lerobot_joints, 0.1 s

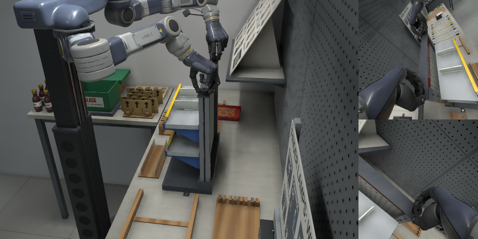R joints 52 99 -86 114 68 -70 61, 483 -154 410, 0 0 -100, 99 12 0, 23, tips 15 28 124, 23 65 125, 7 67 126, -10 42 59, -21 41 54. L joints 57 88 -79 96 105 -68 -26, 483 166 409, 0 1 -100, -45 89 1, 22, tips 16 -28 124, 24 -63 125, 6 -65 125, -10 -43 57, -22 -42 51. Torso joints 832. Base. Camera 617 -1228 912, -18 85 -50, 98 18 -4
{"right_j1.pos": 52.4, "right_j2.pos": 98.7, "right_j3.pos": -85.5, "right_j4.pos": 114.0, "right_j5.pos": 68.2, "right_j6.pos": -70.0, "right_j7.pos": 60.7, "right_grip.pos": 24, "right_thumb_x.pos": 15.4, "right_thumb_y.pos": 28.0, "right_thumb_z.pos": 124.2, "right_index_x.pos": 23.3, "right_index_y.pos": 64.7, "right_index_z.pos": 125.4, "right_middle_x.pos": 6.8, "right_middle_y.pos": 66.7, "right_middle_z.pos": 126.0, "right_ring_x.pos": -9.6, "right_ring_y.pos": 41.8, "right_ring_z.pos": 58.9, "right_little_x.pos": -21.2, "right_little_y.pos": 40.5, "right_little_z.pos": 53.5, "left_j1.pos": 57.4, "left_j2.pos": 87.9, "left_j3.pos": -79.1, "left_j4.pos": 96.4, "left_j5.pos": 104.5, "left_j6.pos": -67.6, "left_j7.pos": -25.8, "left_grip.pos": 23, "left_thumb_x.pos": 15.6, "left_thumb_y.pos": -27.5, "left_thumb_z.pos": 124.1, "left_index_x.pos": 23.7, "left_index_y.pos": -63.2, "left_index_z.pos": 125.1, "left_middle_x.pos": 6.1, "left_middle_y.pos": -65.2, "left_middle_z.pos": 125.2, "left_ring_x.pos": -10.0, "left_ring_y.pos": -42.8, "left_ring_z.pos": 56.6, "left_little_x.pos": -22.1, "left_little_y.pos": -41.8, "left_little_z.pos": 51.3, "t1.pos": 832.5, "forward.pos": 0.0, "left.pos": 0.0, "turn_left.pos": 0.0}

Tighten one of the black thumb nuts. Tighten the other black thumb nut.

{"right_j1.pos": 41.9, "right_j2.pos": 101.8, "right_j3.pos": -87.7, "right_j4.pos": 112.2, "right_j5.pos": 64.7, "right_j6.pos": -87.5, "right_j7.pos": 91.1, "right_grip.pos": 8, "right_thumb_x.pos": 16.4, "right_thumb_y.pos": 30.0, "right_thumb_z.pos": 124.2, "right_index_x.pos": 22.9, "right_index_y.pos": 63.0, "right_index_z.pos": 125.0, "right_middle_x.pos": 6.6, "right_middle_y.pos": 62.3, "right_middle_z.pos": 124.7, "right_ring_x.pos": -9.6, "right_ring_y.pos": 41.0, "right_ring_z.pos": 60.2, "right_little_x.pos": -20.6, "right_little_y.pos": 40.0, "right_little_z.pos": 54.9, "left_j1.pos": 50.0, "left_j2.pos": 85.9, "left_j3.pos": -76.4, "left_j4.pos": 83.1, "left_j5.pos": 114.9, "left_j6.pos": -81.9, "left_j7.pos": -55.6, "left_grip.pos": 7, "left_thumb_x.pos": 13.6, "left_thumb_y.pos": -32.5, "left_thumb_z.pos": 123.1, "left_index_x.pos": 23.7, "left_index_y.pos": -60.2, "left_index_z.pos": 125.1, "left_middle_x.pos": 6.1, "left_middle_y.pos": -62.2, "left_middle_z.pos": 124.2, "left_ring_x.pos": -10.8, "left_ring_y.pos": -43.2, "left_ring_z.pos": 55.6, "left_little_x.pos": -21.8, "left_little_y.pos": -41.9, "left_little_z.pos": 51.0, "t1.pos": 830.9, "forward.pos": -0.1, "left.pos": 0.0, "turn_left.pos": 0.0}
